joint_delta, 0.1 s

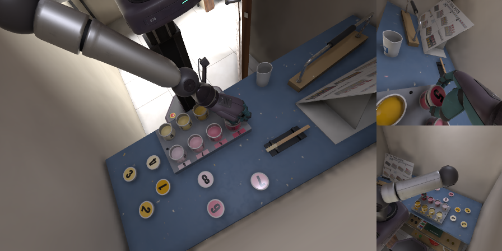R joints 47 76 43 111 41 -7 -127, 470 47 106, 0 0 -100, 63 78 0, 50, tips 15 14 124, 23 79 125, 7 80 125, -10 43 56, -22 41 51. Torso joints 875. Base. Camera 733 -88 697, -47 -2 -88, 43 87 -25

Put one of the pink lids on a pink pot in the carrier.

R498509497493499499502485t503531493i498482497m499484496r500500500l501500500 B500500500
